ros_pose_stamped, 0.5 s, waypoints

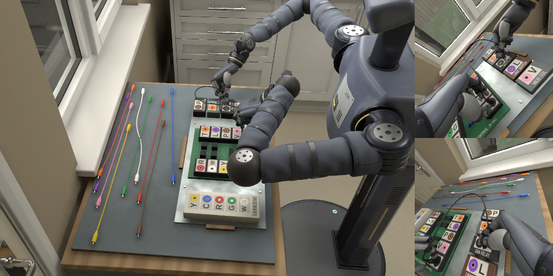R 462 -196 72, -20 76 -61, 97 6 -25, 0, tips 14 43 125, 17 52 126, 7 45 62, -11 43 56, -22 42 51. L 376 -64 81, 0 0 -100, -96 27 0, 20, tips 15 -29 124, 24 -65 125, 6 -65 125, -10 -40 65, -21 -39 58. Base. Camera 445 889 977, 5 -70 -71, -100 -8 1
right_pose: {position: {x: 0.4615, y: -0.1965, z: 0.0723}, orientation: {x: -0.654, y: -0.615, z: -0.210, w: 0.387}}
right_gripper: {position: 0.0000}
right_thumb: {thumb_x: 0.0138, thumb_y: 0.0429, thumb_z: 0.1253}
right_index: {index_x: 0.0167, index_y: 0.0519, index_z: 0.1258}
right_middle: {middle_x: 0.0067, middle_y: 0.0448, middle_z: 0.0625}
right_ring: {ring_x: -0.0105, ring_y: 0.0430, ring_z: 0.0557}
right_little: {little_x: -0.0218, little_y: 0.0415, little_z: 0.0510}
left_pose: {position: {x: 0.3757, y: -0.0640, z: 0.0814}, orientation: {x: -0.606, y: 0.796, z: 0.001, w: 0.000}}
left_gripper: {position: 0.0201}
left_thumb: {thumb_x: 0.0148, thumb_y: -0.0295, thumb_z: 0.1238}
left_index: {index_x: 0.0238, index_y: -0.0645, index_z: 0.1251}
left_middle: {middle_x: 0.0059, middle_y: -0.0647, middle_z: 0.1251}
left_ring: {ring_x: -0.0096, ring_y: -0.0398, ring_z: 0.0654}
left_little: {little_x: -0.0214, little_y: -0.0395, little_z: 0.0582}
base: {forward: 0.0000, left: 0.0000, turn_left: 0.000}

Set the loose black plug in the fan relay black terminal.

right_pose: {position: {x: 0.4614, y: -0.1964, z: 0.0721}, orientation: {x: -0.654, y: -0.616, z: -0.210, w: 0.386}}
right_thumb: {thumb_x: 0.0162, thumb_y: 0.0603, thumb_z: 0.1185}
right_index: {index_x: 0.0193, index_y: 0.0354, index_z: 0.1190}
right_middle: {middle_x: 0.0067, middle_y: 0.0448, middle_z: 0.0623}
right_ring: {ring_x: -0.0107, ring_y: 0.0432, ring_z: 0.0552}
right_little: {little_x: -0.0210, little_y: 0.0406, little_z: 0.0520}
left_pose: {position: {x: 0.3782, y: -0.0526, z: 0.0946}, orientation: {x: -0.607, y: 0.795, z: -0.005, w: -0.006}}
left_gripper: {position: 0.0231}
left_thumb: {thumb_x: 0.0149, thumb_y: -0.0282, thumb_z: 0.1238}
left_index: {index_x: 0.0238, index_y: -0.0654, index_z: 0.1251}
left_middle: {middle_x: 0.0058, middle_y: -0.0657, middle_z: 0.1252}
left_ring: {ring_x: -0.0097, ring_y: -0.0397, ring_z: 0.0657}
left_little: {little_x: -0.0213, little_y: -0.0395, little_z: 0.0594}
